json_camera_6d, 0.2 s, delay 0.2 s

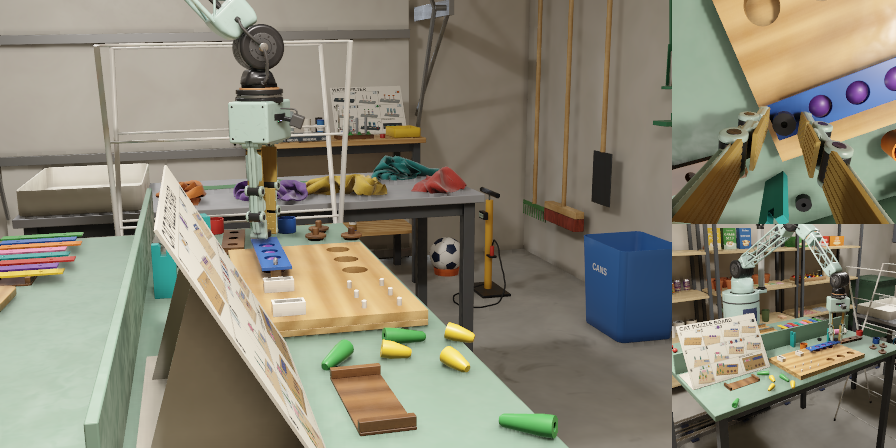R -141 0 1561, 2 98 21, -31 20 -93, 39. Base. Camera 396, -2 -98 -20
{"arm": {"position": [-0.141, 0.000, 1.561], "rotation": [0.950, 0.049, -0.309, -0.313, 0.200, -0.928], "gripper": 0.039}, "base": [0.000, 0.000, 0.000]}

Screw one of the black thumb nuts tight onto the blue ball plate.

{"arm": {"position": [-0.141, 0.000, 1.562], "rotation": [0.951, 0.046, -0.306, -0.309, 0.200, -0.930], "gripper": 0.000}, "base": [0.000, 0.000, 0.000]}
